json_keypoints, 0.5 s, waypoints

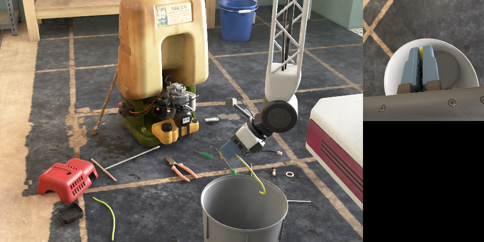R 489 226 390, 28 61 -74, 79 -59 -18, 4. Camera -475 586 1047, 85 -20 -48, -23 -97 0
{"arm": {"points": [455.2, 153.8, 479.2, 479.6, 233.5, 392.0, 498.6, 219.4, 387.8]}}

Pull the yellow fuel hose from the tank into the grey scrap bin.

{"arm": {"points": [415.7, 163.1, 409.8, 438.0, 242.5, 322.1, 453.4, 230.4, 317.3]}}
